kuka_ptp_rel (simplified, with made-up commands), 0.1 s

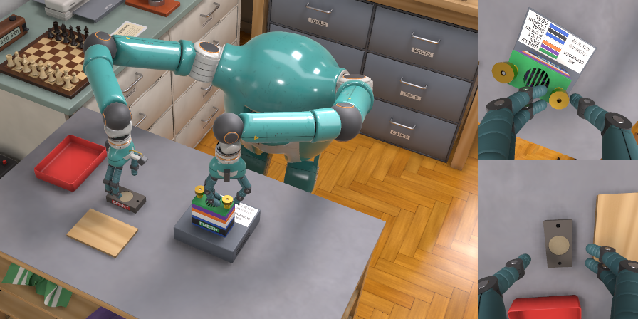R joints 130 86 -95 101 107 -86 49, 515 -310 80, 0 0 -100, 99 -14 0, 78, tips 0 -48 145, 12 47 147, -12 47 147. L joints 139 38 -85 67 113 -97 -14, 559 6 170, 0 1 -100, -28 96 1, 31, tips 0 25 146, 12 -24 147, -12 -24 146. Torso joints 371. Base. Camera 1637 357 1366, -70 -21 -68, -32 95 3

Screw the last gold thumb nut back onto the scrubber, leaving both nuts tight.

R: PTP_REL {A1 0.01, A2 -0.05, A3 0.00, A4 -0.04, A5 0.00, A6 -0.01, A7 0.01}
R: GRIP(78.2)
L: PTP_REL {A1 0.18, A2 0.04, A3 -0.53, A4 -0.17, A5 0.57, A6 0.23, A7 11.54}
